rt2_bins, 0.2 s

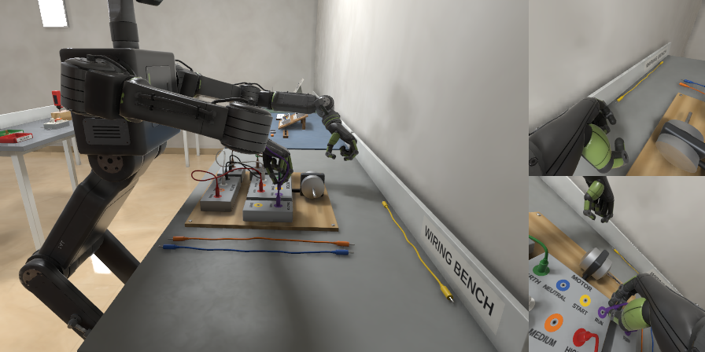R 410 47 80, 9 -9 -99, 100 0 9, 2, tips 15 39 124, 24 56 125, 6 56 125, -10 43 56, -22 42 51. L 612 212 93, -23 -42 -88, -88 48 0, 15, tips 17 -26 107, 17 -68 108, 6 -43 74, -10 -40 66, -22 -39 60. Base. Camera 429 -852 407, -6 94 -33, 100 7 0

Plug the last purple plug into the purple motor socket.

0 128 128 124 128 128 128 255 128 128 128 128 128 128 128 128 128 128 128 128 128 128 128 128 128 128 128 128 128 216 128 128 128 128 128 128 128 128 128 128 128 128 128 128 128 128 128 128
